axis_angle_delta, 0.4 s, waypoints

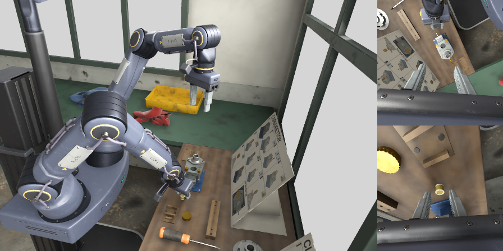R 434 36 27, 16 41 -90, -93 37 0, 34. L 462 108 375, -1 0 -100, -82 57 0, 54. Base. Camera 564 -691 757, -14 85 -50, 98 20 5

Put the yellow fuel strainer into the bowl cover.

right position: 0.0 0.0 0.0; rotation: -0.38 0.01 -0.93 0.6; gripper: 0.0
left position: 0.0 0.0 0.0; rotation: -0.95 0.24 0.20 0.1
base: 0.0 0.1 0.0
